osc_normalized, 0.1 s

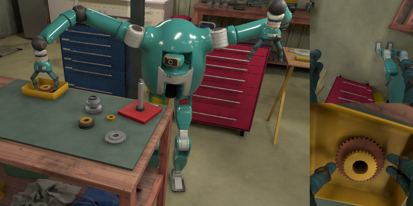R 246 -699 46, 0 -1 -100, -4 100 -1, 85, tips 0 -51 145, 12 51 147, -12 50 146. L 327 404 279, -1 0 -100, 0 -100 0, 126, tips 0 75 145, 12 -74 147, -12 -74 147. Base. Camera 1592 -148 698, -88 2 -48, 0 100 4

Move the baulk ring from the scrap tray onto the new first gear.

[0.008, -0.004, 0.000, 0.000, 0.000, 0.000, 0.03, 0.000, 0.000, 0.000, 0.000, 0.000, 0.000, 0.000, 0.000, 0.000, 0.000, 0.000, 0.000, 0.000, 0.000, 0.000, -1.00, 0.000, 0.000, 0.000, 0.000, 0.000, 0.000, 0.000, 0.000, 0.000, 0.000, 0.000, 0.000]
